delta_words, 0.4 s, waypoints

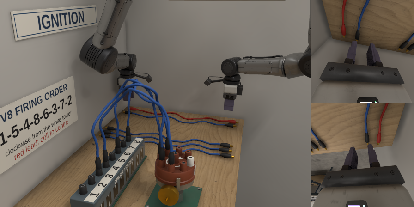R 315 455 1170, -1 100 -1, 28 1 96, 29. L -128 460 1307, 0 100 8, -31 7 -95, 30. Base. Camera 560, 0 35 94, 100 0 0

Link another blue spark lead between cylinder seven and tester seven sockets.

R right 6 down 37 away 15 tipnear 1 cw 2 tipright 5 L right 2 down 33 away 23 tipnear 3 tipleft 5 B500500500
